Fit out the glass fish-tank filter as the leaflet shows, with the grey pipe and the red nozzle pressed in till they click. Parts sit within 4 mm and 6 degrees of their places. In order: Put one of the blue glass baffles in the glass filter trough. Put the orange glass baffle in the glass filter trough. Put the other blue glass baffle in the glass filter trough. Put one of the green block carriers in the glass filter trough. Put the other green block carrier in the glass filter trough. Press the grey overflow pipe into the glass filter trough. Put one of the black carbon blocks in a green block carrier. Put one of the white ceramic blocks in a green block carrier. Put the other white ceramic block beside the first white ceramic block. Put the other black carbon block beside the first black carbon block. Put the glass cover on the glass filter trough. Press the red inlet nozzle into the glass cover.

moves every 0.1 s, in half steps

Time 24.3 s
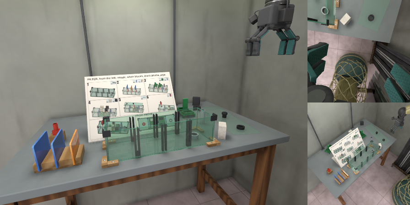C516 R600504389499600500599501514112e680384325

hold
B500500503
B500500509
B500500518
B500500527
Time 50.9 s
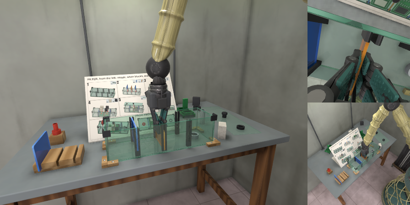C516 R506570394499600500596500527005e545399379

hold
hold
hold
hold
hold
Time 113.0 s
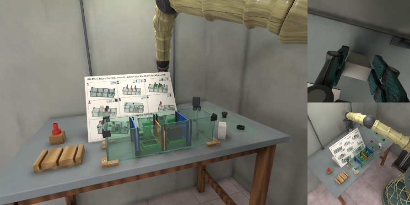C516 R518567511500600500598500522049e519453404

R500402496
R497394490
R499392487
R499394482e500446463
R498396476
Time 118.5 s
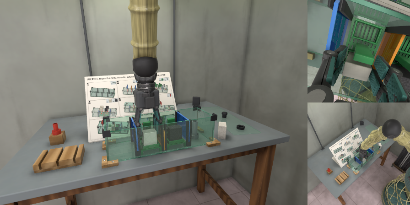C516 R495567386500600499596500528056e508403331

hold
hold
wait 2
R500474500
R500448500
R501432497
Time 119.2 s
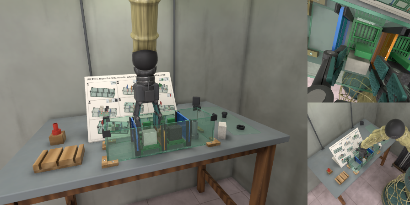C516 R495559386500600499596501528056e510400326

R503434498500498500528
R518446503500488500500
R538458510499478498500
R567464517499472498500
R588468521500470500500e566458531
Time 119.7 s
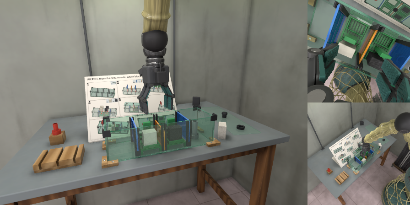C516 R506546388500600499590501544084e521390322

R595474521500472500500e572460537
R598478522502472499500e574464541
R599484524502472499500e572470542
R599488524501474497500e572474542
R601492523501476497500e572478542
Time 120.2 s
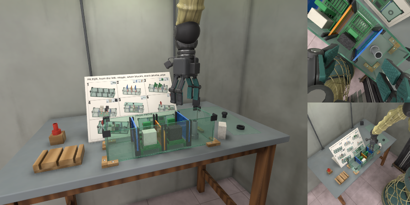C516 R531541394499600499576501564084e543380334

R602494525502474499500e571482543
R602500525502474499500e572486544
R601506523501474497500
R599514524501474497500
R596524523501472497500
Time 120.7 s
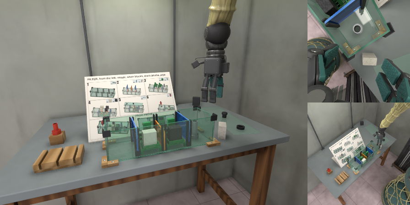C516 R561543401499600499556501583084e566376349

R589540523501472497500
R578556520501472497500
R554572513501476497500
R530580508502484499500
R512568505503492498500
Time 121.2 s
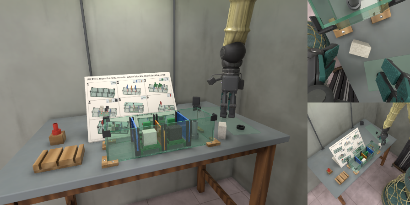C516 R576561405499600499537501593084e581385374

R503546501
R499522498
R499504498500500500500
hold
hold
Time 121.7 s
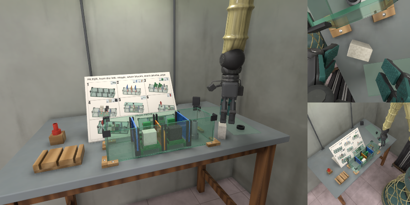C516 R577565405500600500536500593084e579390381

hold
hold
R498518497
R496534498
R497538499
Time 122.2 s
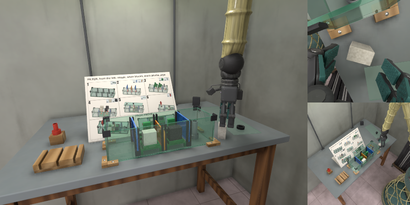C516 R576569405500600500536500593084e578393385

R497530499
R498514497
hold
R501498497
R501500497500500500460
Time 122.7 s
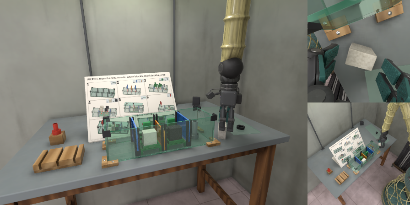C516 R576573405500600500536500593084e578396389

R500500500500500500460
R500500500500500500460
R499498498500500500460
R501500497502500499490
R500500500502500499490
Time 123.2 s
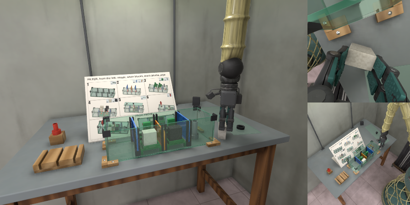C516 R576573405500600500536500593049e577396389

R500500500500500500490
hold
hold
hold
hold
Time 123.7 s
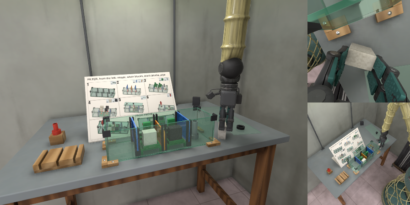C516 R576573405500600500536500593049e578396389

R501474497
R501446497
R499426498
R498416497
R497412499500502500500e499442402
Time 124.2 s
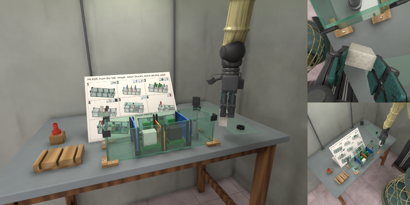C516 R576556405500600500536500593049e580385373

R493412500500506500500e491448397
R473414497500514500500e479456395
R453418495499522498500e461466396
R430432494499526498500e443478408
R413448492500528500500e433490423
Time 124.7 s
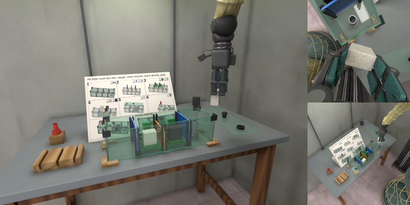C516 R563535404501600501552499585049e571373344

R404466490499528503500e428500440
R400478491499528503500e428508451
R397488490499526503500e426514459
R396496491499526503500e426518464
R397502490499526503500e428524470
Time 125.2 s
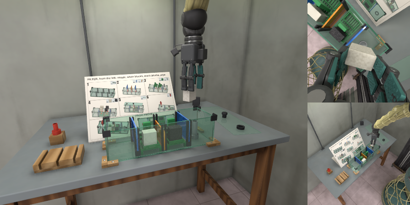C516 R536530401501600500573499569049e549376329

R397506490499526503500e428526470
R397510490501526502500e428530472
R397514490501528502500e427534473
R397518490499528503500e428538475
R399522489499528503500e430542478
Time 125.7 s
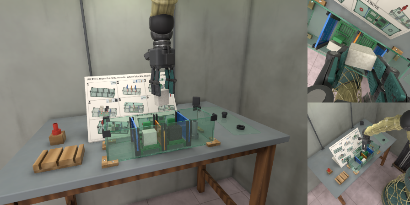C516 R508533398500600500588500548049e527386319

R407528491501530502500
R417530492501530502500
R445526497499524503500
R474518499499516503500
R493510500
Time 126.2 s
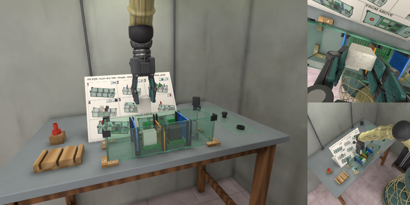C516 R492540397500600500596500528049e513395315

R499502498500502500500
hold
hold
hold
hold
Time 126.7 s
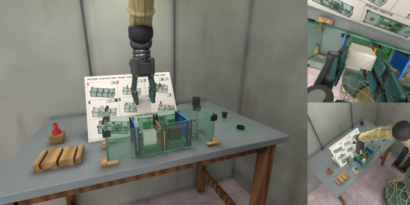C516 R492540397500600500596500528049e513396315

R501500502
hold
hold
hold
hold
R502522499
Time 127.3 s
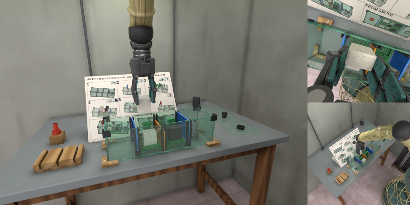C516 R492540397500600500596500528049e513396315

R502548499
R500564500e477526536
R500568500
R501568497
R502560499
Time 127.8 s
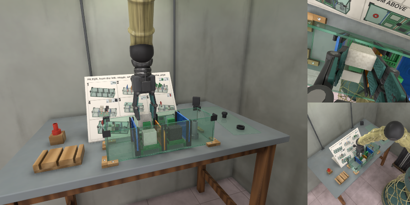C516 R492557397500600500596500527049e507402326

R502548499
R500532500
R499522498
R501516497
R502510499
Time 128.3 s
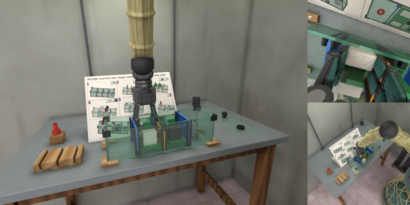C516 R492566397500600501596500527049e505406334

hold
R500500500
hold
R500500500500500500510
R500500500500502500507
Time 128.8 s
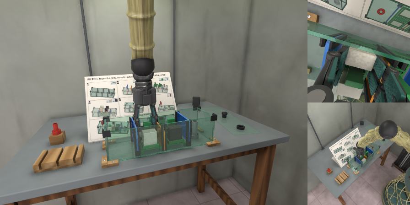C516 R493567397500600500596500528049e505406335

hold
hold
hold
hold
R500474500
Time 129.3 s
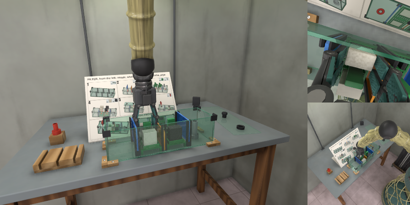C516 R493566397500600500596500527056e505407334

R500446500500500500528e510476453
R501430497
R504432500
R525450511502506499500
R551470524500512500500
